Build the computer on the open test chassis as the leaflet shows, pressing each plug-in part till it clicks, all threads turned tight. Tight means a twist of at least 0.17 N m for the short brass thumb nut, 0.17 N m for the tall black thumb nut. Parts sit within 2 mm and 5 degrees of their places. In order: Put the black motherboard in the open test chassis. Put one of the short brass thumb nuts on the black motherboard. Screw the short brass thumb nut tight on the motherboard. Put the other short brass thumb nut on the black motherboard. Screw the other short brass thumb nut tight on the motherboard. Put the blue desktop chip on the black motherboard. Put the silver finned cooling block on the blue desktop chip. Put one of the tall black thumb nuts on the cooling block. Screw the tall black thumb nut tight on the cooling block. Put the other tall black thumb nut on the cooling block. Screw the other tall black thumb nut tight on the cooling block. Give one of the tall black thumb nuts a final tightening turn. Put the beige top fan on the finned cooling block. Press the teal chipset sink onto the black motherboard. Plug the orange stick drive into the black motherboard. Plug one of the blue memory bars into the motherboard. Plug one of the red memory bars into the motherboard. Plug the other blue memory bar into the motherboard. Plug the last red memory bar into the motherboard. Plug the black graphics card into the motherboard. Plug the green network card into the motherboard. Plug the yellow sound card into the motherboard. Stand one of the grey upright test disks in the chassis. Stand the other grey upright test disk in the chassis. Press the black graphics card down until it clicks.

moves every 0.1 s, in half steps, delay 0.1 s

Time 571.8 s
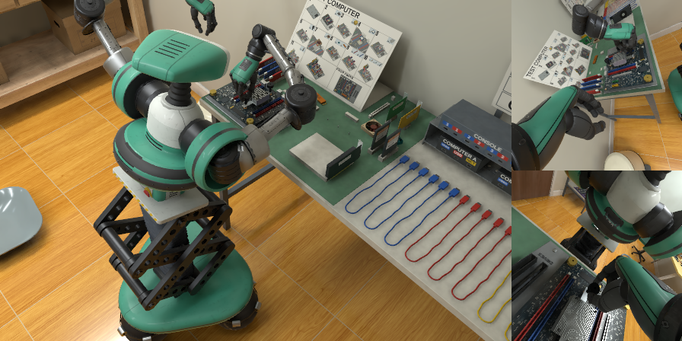C547 R487754580500600499430500429009t516530624i515562626m506545563r490543556l478542551e529716524 L448728646501600499406501534013t515467625i524439626m507439626r490459566l479461559e363683605

R500502504
R497502503
hold
R498502501
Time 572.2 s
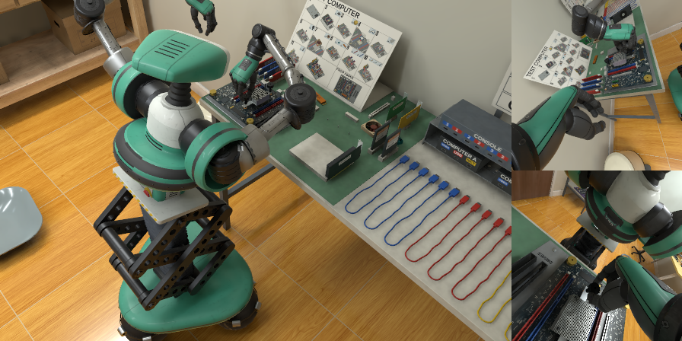C547 R486754580500600499430500429009t516530624i515562626m506545563r490543556l478542551e528716524 L448728646501600499406501534013t515467625i524439626m507439626r490459566l479461559e363683605

R497502499
hold
R499502496
Rt501517495
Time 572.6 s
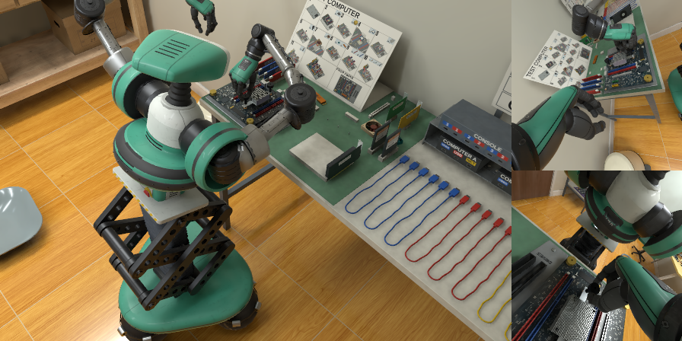C547 R486754580500600499430500429009t516530624i515562626m506545563r490543556l478542551e528716524 L448728646501600499406501534013t515467625i524439626m507439626r490459566l479461559e363683605

R500502496
R501502497
R502502499
hold
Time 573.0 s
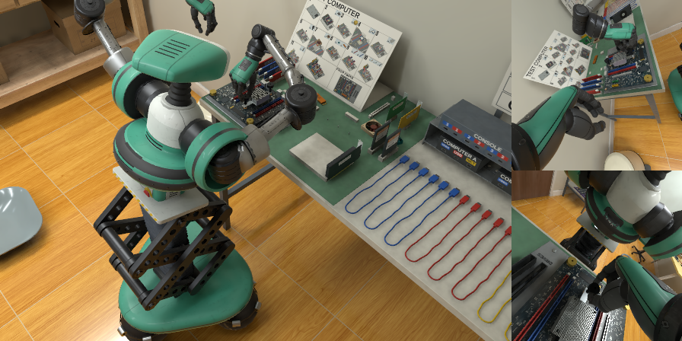C547 R486754580500600500430500429009t515530624i515562626m506545563r490543556l478542551e529716524 L448728646501600499406501534013t515467625i524439626m507439626r490459566l479461559e363683605

R501502502
R499502503
hold
hold
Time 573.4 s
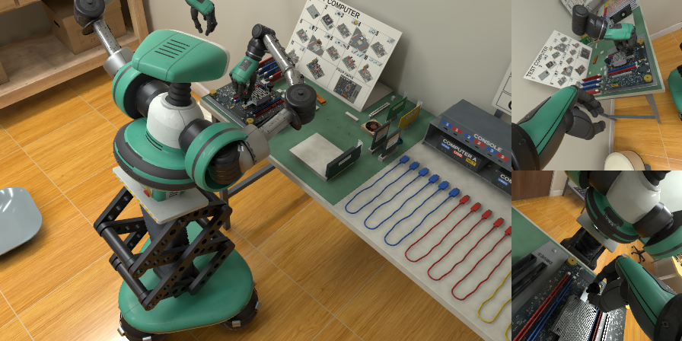C547 R486754580500600499430500429009t515530624i515562626m506545563r490543556l478542551e529716524 L448728646501600499406501534013t515467625i524439626m507439626r490459566l479461559e363683605

hold
R502502499
R503502497
R505502496
R504502499
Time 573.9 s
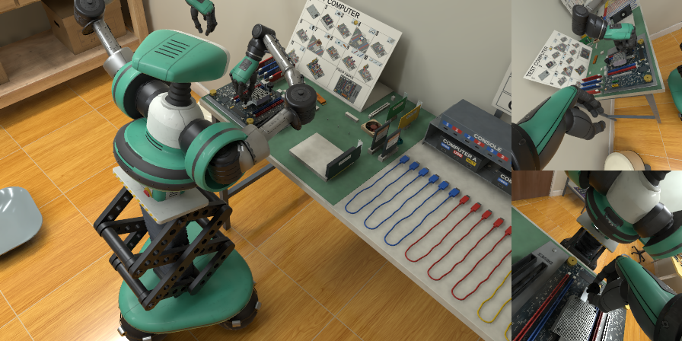C547 R487754580500600499430500429009t515530624i515562626m506545563r490543556l478542551e529716523 L448728646501600499406501534013t515467625i524439626m507439626r490459566l479461559e363683605

R501502504
hold
R500502504
R500502504
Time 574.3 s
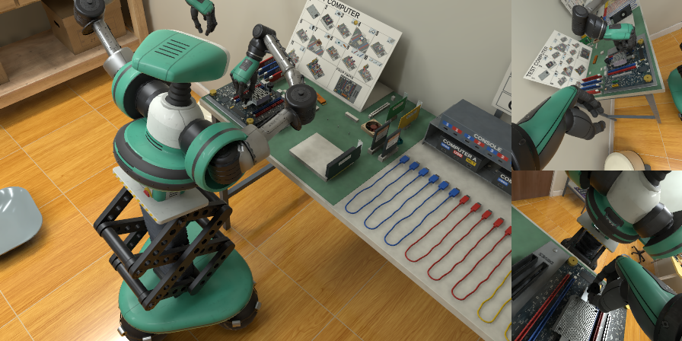C547 R487754580500600499430499429009t515530624i515562626m506545563r490543556l478542551e529716524 L448728646501600499406501534013t515467625i524439626m507439626r490459566l479461559e363683605

R498502505
R497502503
R497502503
R496502501
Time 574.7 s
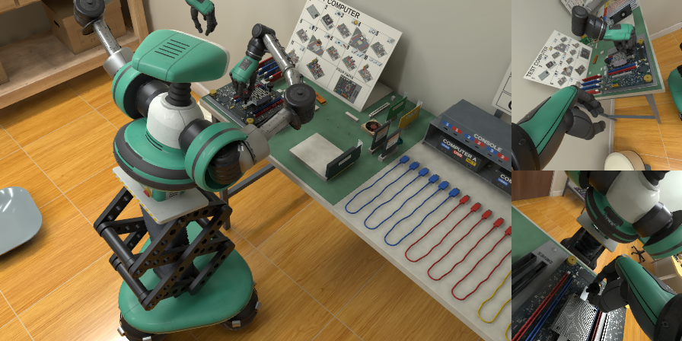C547 R486754581500600499430499429009t515530624i515562626m506545563r490543556l478542551e528716525 L448728646501600499406501534013t515467625i524439626m507439626r490459566l479461559e363683605

R497502499
R497502497
R499502496
R498502494
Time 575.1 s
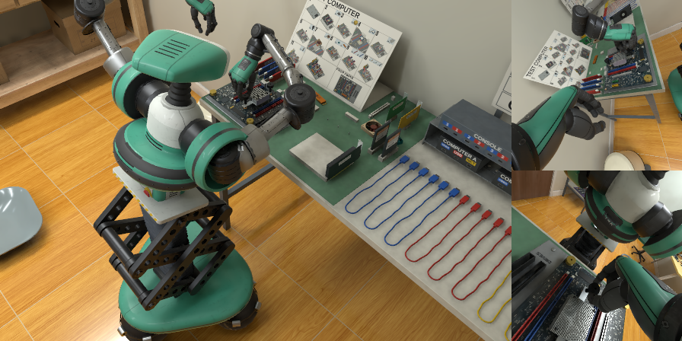C547 R486754580500600499430500429009t515530624i515562626m506545563r490543556l478542551e528716524 L448728646501600499406501534013t515467625i524439626m507439626r490459566l479461559e363683605

R500502494
R502502495
R503500497t503518495
R503500497
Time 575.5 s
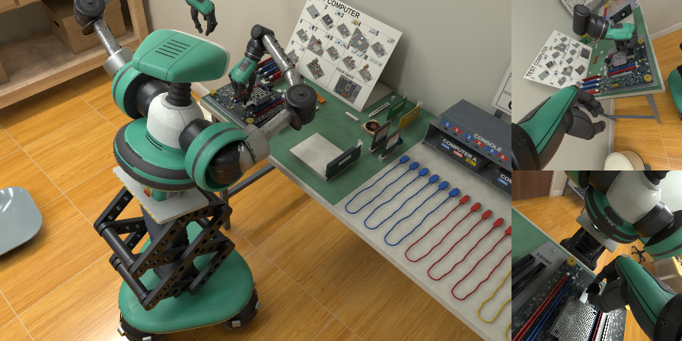C547 R486754579500600499430500429009t515530624i515562626m506545563r490543556l478542551e529717524 L448728646501600499406501534013t515467625i524439626m507439626r490459566l479461559e363683605

R504500499
R504502500
R503502501
R499502503
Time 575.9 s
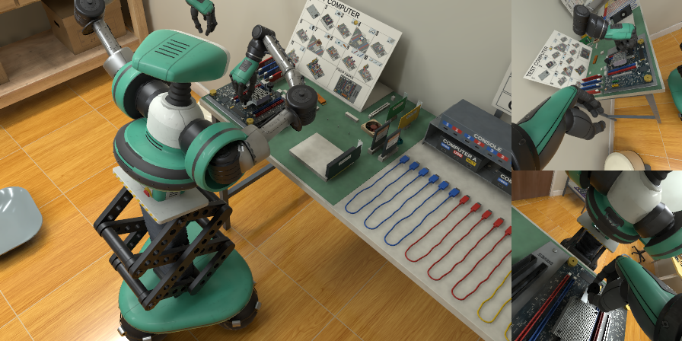C547 R486755579500600499430500429009t515530624i515562626m506545563r490543556l478542551e529717524 L448728646501600499406501534013t515467625i524439626m507439626r490459566l479461559e363683605

R500502504
R499502503
hold
Rt504515495i503481493
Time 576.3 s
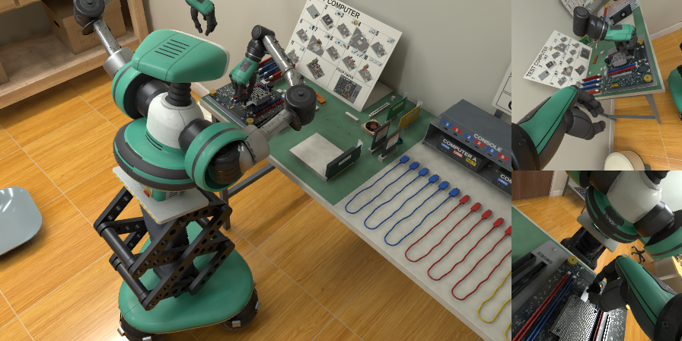C547 R486755580500600499430500429008t515531624i515563626m506545563r490543556l478542551e529717524 L448728646501600499406501534013t515467625i524439626m507439626r490459566l479461559e363683605

hold
R503500501500524500500
R508500503500570500500e537504456
R510498503500604500500e555498424
R509498501500618500500e558490405
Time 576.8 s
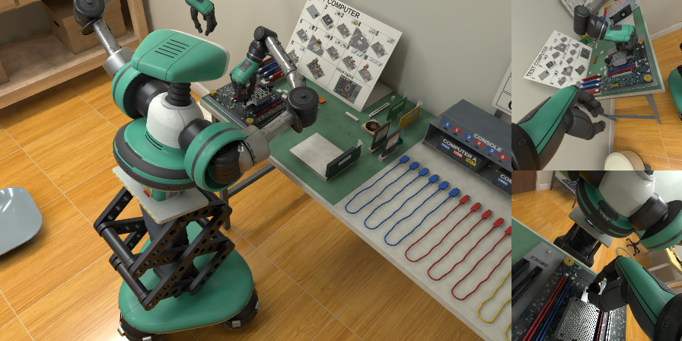C547 R486755580500600499412500453008t516532624i515565626m506545563r490543556l478542551e535717516 L448728646501600499406501534013t515467625i524439626m507439626r490459566l479461559e363683605

R508498499501620502500t502512496e553484397
R506498500503620501500e542476396
R506498500502620499500
R506498498502618499500e512442412
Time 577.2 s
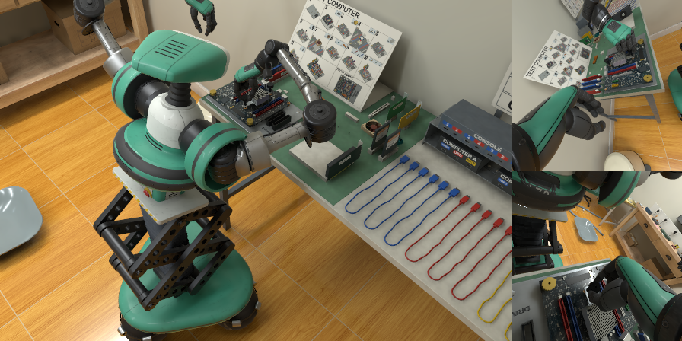C547 R486755580501600498410501543008t518533624i515565626m506545563r490543556l478542551e543712497 L448728646501600499406501534013t515467625i524439626m507439626r490459566l479461559e363684605

R504498499503610501500
R504496499503600501500t499512496e483418449
R501496497503594501500
R499496498502592499500
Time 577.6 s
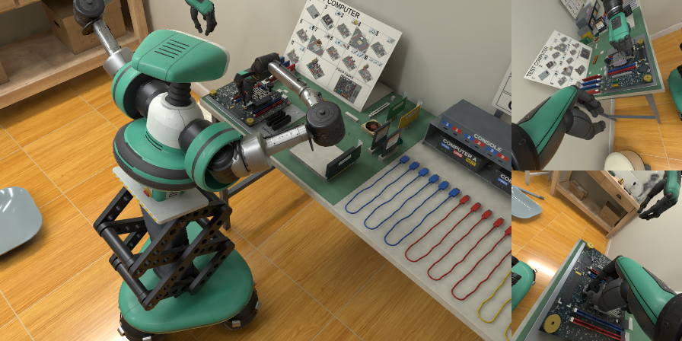C547 R486755580500600499454501589008t518532624i515564626m506545563r490543556l478542551e540697486 L448728646501600499406501534013t515467625i524439626m507439626r490459566l479461559e363683605

R499498498502592499500
R497498499500596500500t498513496i503479493e444420527
R497498499500604500500
R497498499499614498500e433446572
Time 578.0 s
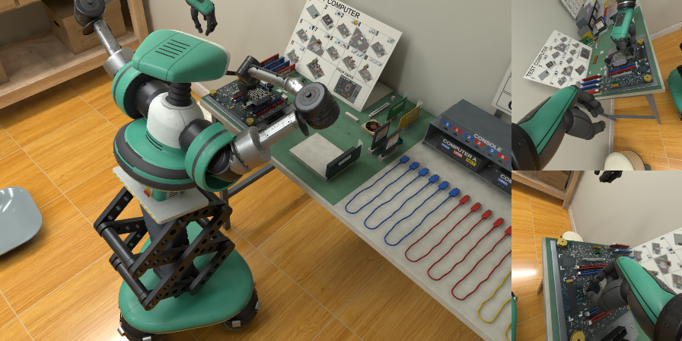C547 R486755580499600499519501598008t516532624i515564626m506545563r490543556l478542551e530681491 L448728646501600499406501534013t515467625i524439626m507439626r490459566l479461559e363683605

R497498499499618498500e435468589
R497498499499620498500e441492599
R496498500499620498500
R496500500499618498500t502515495
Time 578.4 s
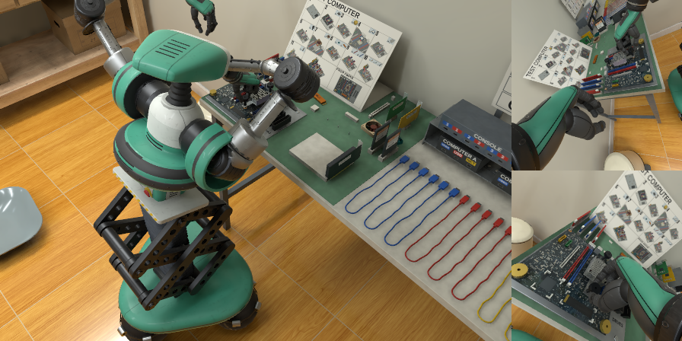C547 R486755580500600499585501552008t514531624i515563626m506545563r490543556l478542551e518678509 L448728646501600499406501534013t515467625i524439626m507439626r490459566l479461559e363683605

R499500498497618499500
R501500497498604501500t502510497i502487496e477542569
R501498497498562501500t500502499i500497499e504548545
R501496497498512501500t500499500i500501500
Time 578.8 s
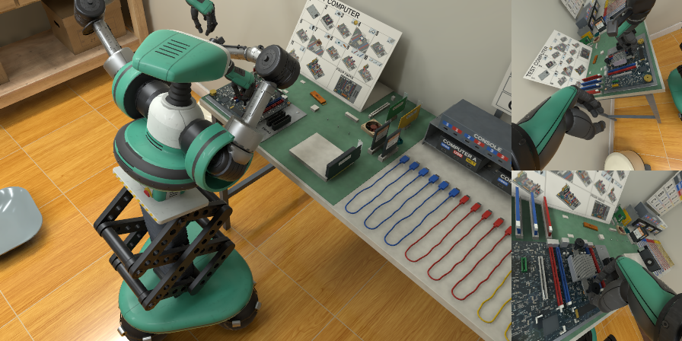C547 R486755580500600499598500479009t514531624i515563626m506545563r490543556l478542551e512684522 L448728646501600499406501534013t515467625i524439626m507439626r490459566l479461559e363683605

R499488498500468500500t500499500i500502500
R497480499502436499500t500499500i500502500
R497480497502408499500t500498500i500502500
R497486497500388500500t500494500i500507499m500500502r500499502l500499501
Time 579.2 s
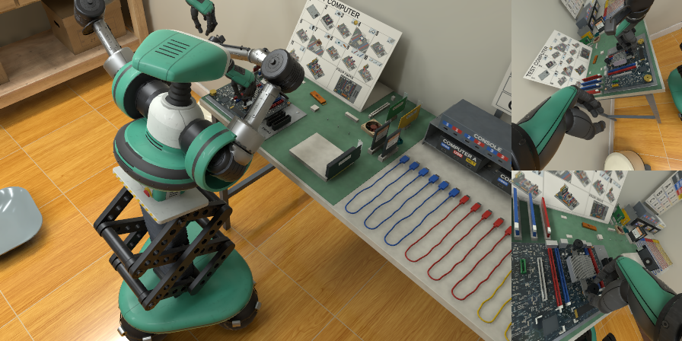C547 R486753580500600499600500507012t514529624i515566626m506545563r490543556l478542551e518683516 L448728646501600499406501534013t515467625i524439626m507439626r490459566l479461559e363683605

R499494496500380500500i500506499m500498507r500497503l501497503
R503498497502380499500t501496500i500504500m500500506r500498506l501498506
R505498496502378499500m500500506r500499504l500499503
R505498496502380499500i500499500m500500505l500500502
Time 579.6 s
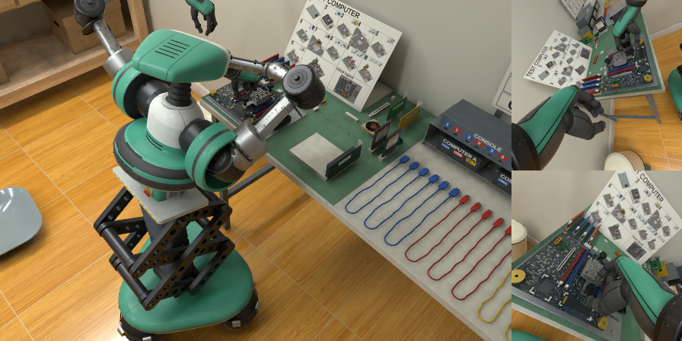C547 R486752580501600499561501579020t514523624i515572625m506544569r490540561l479540555e534691499 L448728646501600499406501534013t515467625i524439626m507439626r490459566l479461559e363683605

R506500498500386500500m500499504r500500502l500500502e557568423
R506500500501392502500m500499503
R505500502501396502500r500500502
R505500502501398502500r500500502l500500502
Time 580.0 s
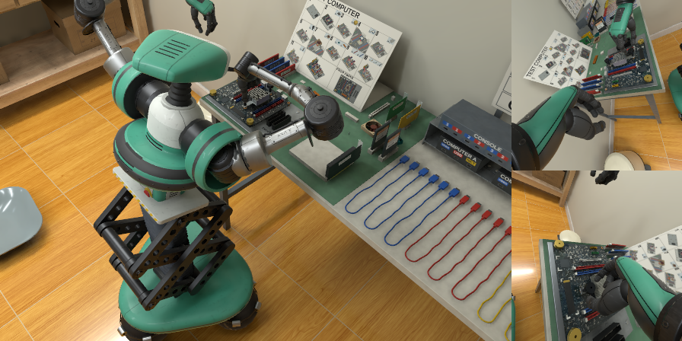C547 R487751579501600499485501599020t515523624i515571625m507543574r490540563l478540557e543705488 L448728646501600499406501534013t515467625i524439626m507439626r490459566l479461559e363683605

R505502502499394503500r500500502e516598526
R503502503499386503500r500500502e504604556
R503504503497380503500
R501500504499378503500
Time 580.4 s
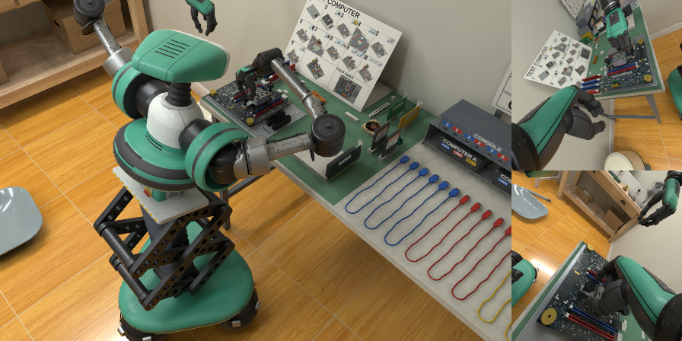C547 R487752580501600500420501560020t515523624i515571625m507543574r490540565l478540559e544723497 L448728646501600499406501534013t515467625i524439626m507439626r490459566l479461559e363683605

R497500503499378503500l501499501
R494500502498376501500e451496602
R494504500498380501500e445474598
R491510499497388499500e444458579
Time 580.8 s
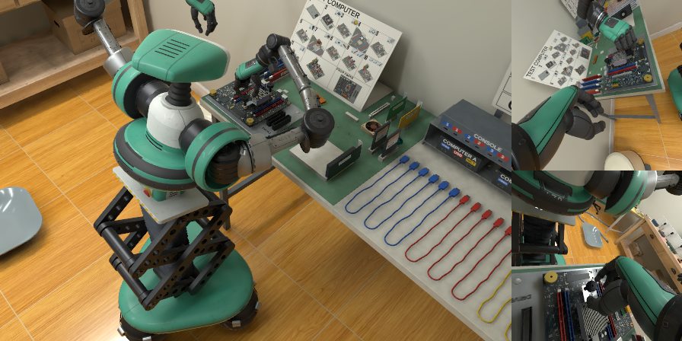C547 R487752581500600501403500478020t515523624i515571625m507543574r490540566l479539560e536724516 L448728646501600499406501534013t515467625i524439626m507439626r490459566l479461559e363683605

R490514497497410499500t500504500i500496500e452460559
R495514498497442499500e467468536
R499514498497472499500i500496500e483482517
R500506500500490500500t500503500i500496500
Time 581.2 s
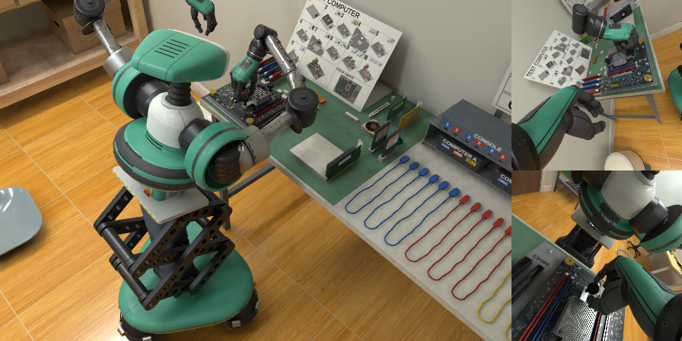C547 R486755580499600499428499430015t515526624i515568625m507543574r490540566l479539560e529718524 L448728646501600499406501534013t515467625i524439626m507439626r490459566l479461559e363683605

R500500500t500503500i500496500
R500498500500500500500t500503500i500501500
Rt500503501i500501500
R500500500499504498500t500503501
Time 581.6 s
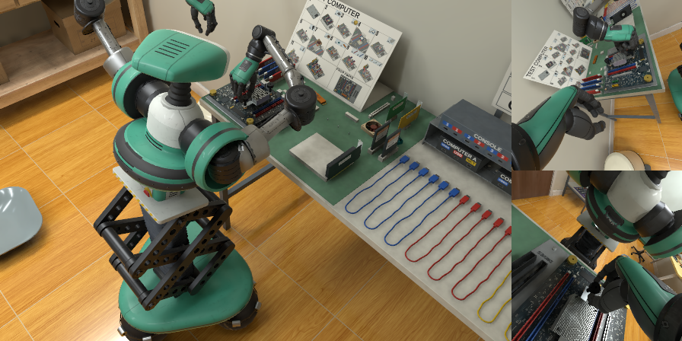C547 R486755580499600499430499429011t515530624i515568626m507543574r490540566l479539560e528717524 L448728646501600499406501534013t515467625i524439626m507439626r490459566l479461559e363683605

R503500501499538498500t500504500
R504500500500582500500t500506500e545502444
R506498500500610500500t500506500
R506498498500618500500t500501500i500498500e558492403
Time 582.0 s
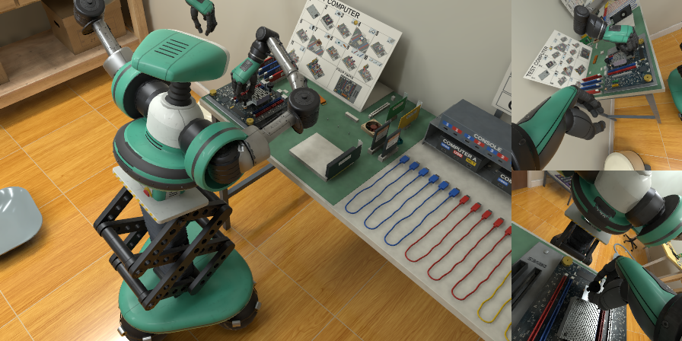C547 R487755581501600499405500468008t515534625i515570626m507543574r490540566l479539560e536718515 L448728646501600499406501534013t515467625i524439626m507439626r490459566l479461559e363684605

R503496497503618501500t501504498i501490498m500500499l500500499e550478394
R501498497503618501500t502510496i502483496m500500497r500500497l500500497
R499498498503618501500t502516494i503480494l501500497e523456404
R499498498503616501500i502481494m500500497r500500497
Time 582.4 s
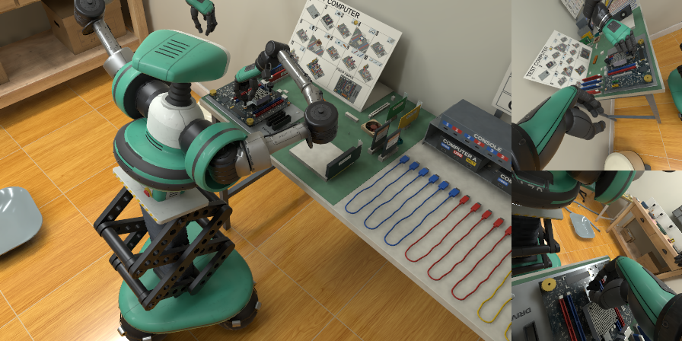C547 R487755580501600499408501539006t516535624i516568626m507544572r490540564l479539558e543711495 L448728646501600499406501534013t515467625i524439626m507439626r490459566l479461559e363683605

R499496498503608501500t501516494m500500497r500500497l501501497e492424434
R497496499503598501500m500500497
R498496501503592501500m500500497r500500497l500500498
R496496501503590501500t500516494m500500497r500500497l500500498e460416496
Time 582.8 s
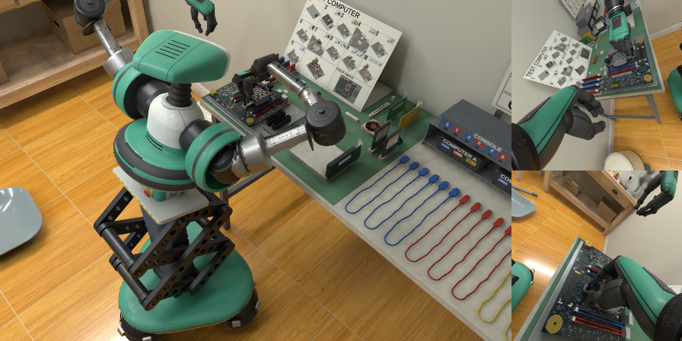C547 R487756579500600499466501594006t516534624i515567625m507544568r491540561l479540555e540696486 L448728646501600499406501534013t515467625i524439626m507439626r490459566l479461559e363684605

R496496501502590499500
R496496501500598500500i502484495m500500497r500501497l500501498
R494498502500608500500e432430558
R495498504500616500500e434452580
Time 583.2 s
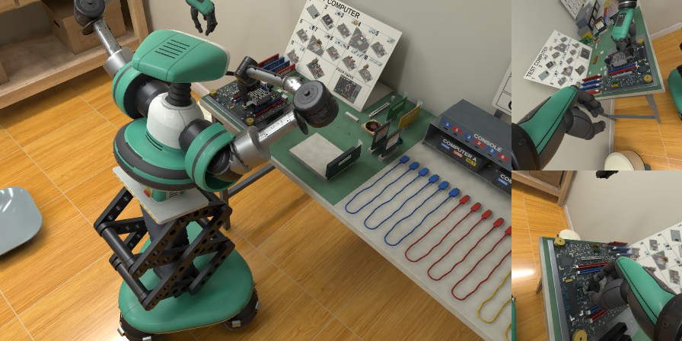C547 R486756579500600499524501597006t515534624i515566625m507544565r491541558l479540552e529681492 L448728646501600499406501534013t515467625i524439626m507439626r490459566l479461559e363683605

R497496503500618500500m500501498r499501499l500501499e439478594
R497498503500620500500e444498600
R497498503499620498500
R499498503497618499500t504518494i503486496r500502499l500501499
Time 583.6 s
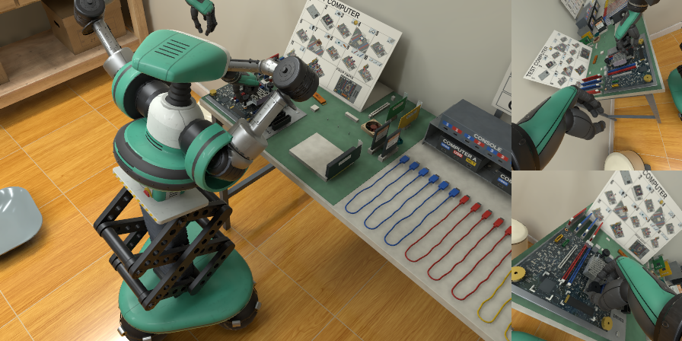C547 R486756580500600500588500547007t513533624i515566625m507545563r490542557l478541551e517678511 L448728646501600499406501534013t515467625i524439626m507439626r490459566l479461559e363683605

R503498503498618501500e452526578
R504498500498594501500t502509497i501493498r500501500e485546561
Rt501500500i499500500r500499500l500499501e507544536
R504494500498498501500t501499500i499501500
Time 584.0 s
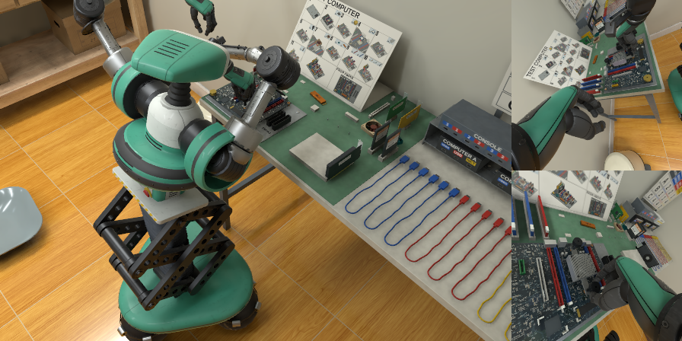C547 R486755580500600500597500478008t512532624i516565625m507545563r490543556l478542551e512685523 L448728646501600499406501534013t515467625i524439626m507439626r490459566l479461559e363683605

R502484499498460501500t501499500i500502500r500499500
R499480496498428501500t501500500i500503500
R496482495498400501500t501500499i500504500
R496490495500384500500t501493499i500505500m500499504r500500503l501500502
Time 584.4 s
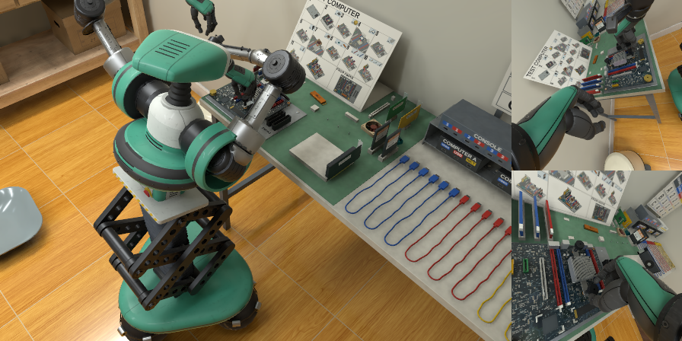C547 R486752580500600499597500522012t513530624i515569625m507545563r490542556l478541551e520684515 L448728646501600499406501534013t515467625i524439626m507439626r490459566l479461559e363683605

R500496496500378500500t502493500i500503500m500498507r500499504l501497503
R502498495500378500500i500501500m500498507r500497505l501499505
R503500497500378500500i500499500m499500506r500499506l500499503e576558407
R503500497500382500500m499501505l500500503
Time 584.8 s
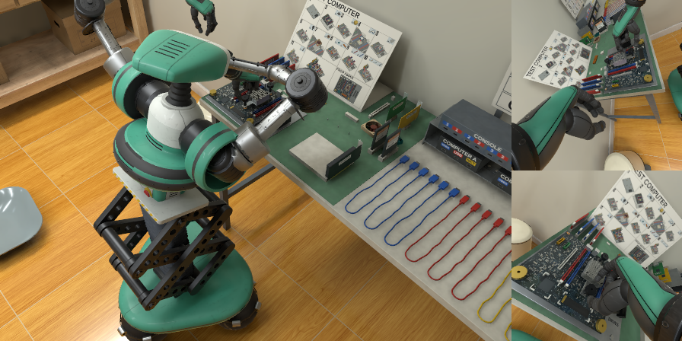C547 R486752580500600499555501583019t514523624i515571625m507542570r490540561l479539556e535693498 L448728646501600499406501534013t515467625i524439626m507439626r490459566l479461559e363684605

R506500498500388500500r500501503
R506500498501392502500r500500502e539566449
R504502500501396502500l501500502
R503500503501398502500e521584505
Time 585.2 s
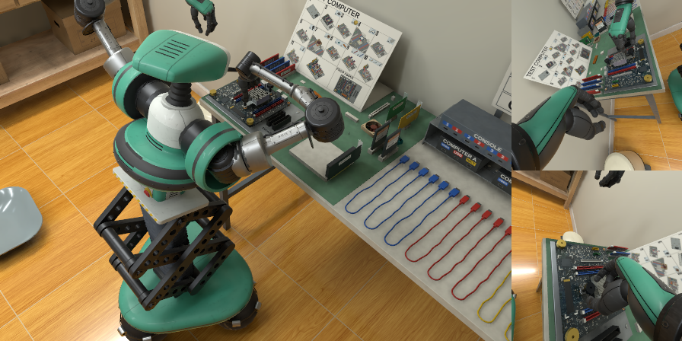C547 R487752579502600499479501598020t514523624i515571625m506543574r490540565l478539558e543706488 L448728646501600499406501534013t515467625i524439626m507439626r490459566l479461559e363683605

R503500503499392503500e514610537
R505502502497384503500l500500501
R503504501497378503500
R499500503499376503500
